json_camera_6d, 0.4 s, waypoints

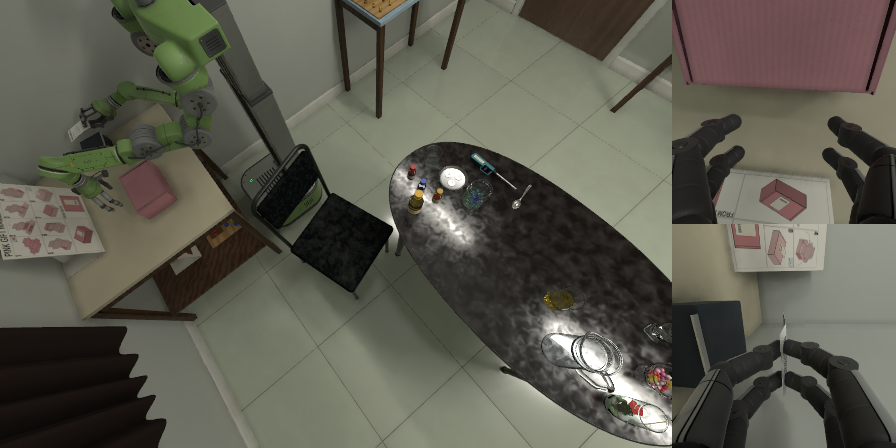R -1171 -472 1313, -81 58 5, -24 -26 -93, 0, tips 18 -5 146, 18 6 146, -18 6 145, -18 -5 147. L -971 -111 1204, 0 33 94, 63 74 -26, 86, tips 19 51 147, 18 -51 147, -18 -50 147, -18 50 147. Base. Camera 1092, -13 -34 -93
{"right": {"position": [-1.171, -0.472, 1.313], "rotation": [0.529, 0.772, -0.352, -0.239, -0.263, -0.935], "gripper": 0.000, "thumb": [0.018, -0.005, 0.146], "index": [0.018, 0.006, 0.146], "middle": [-0.018, 0.006, 0.145], "ring": [-0.018, -0.005, 0.147]}, "left": {"position": [-0.971, -0.111, 1.204], "rotation": [0.780, -0.592, 0.204, 0.626, 0.736, -0.258], "gripper": 0.086, "thumb": [0.019, 0.051, 0.147], "index": [0.018, -0.051, 0.147], "middle": [-0.018, -0.050, 0.147], "ring": [-0.018, 0.050, 0.147]}, "base": [0.000, 0.000, 0.000]}

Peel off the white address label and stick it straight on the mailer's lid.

{"right": {"position": [-1.172, -0.474, 1.308], "rotation": [0.529, 0.772, -0.352, -0.239, -0.263, -0.935], "gripper": 0.000, "thumb": [0.018, 0.006, 0.140], "index": [0.018, -0.012, 0.137], "middle": [-0.018, -0.008, 0.139], "ring": [-0.018, 0.016, 0.134]}, "left": {"position": [-0.971, -0.111, 1.205], "rotation": [0.780, -0.592, 0.204, 0.626, 0.736, -0.258], "gripper": 0.086, "thumb": [0.019, 0.051, 0.147], "index": [0.018, -0.050, 0.147], "middle": [-0.018, -0.050, 0.147], "ring": [-0.018, 0.051, 0.147]}, "base": [0.000, 0.000, 0.000]}
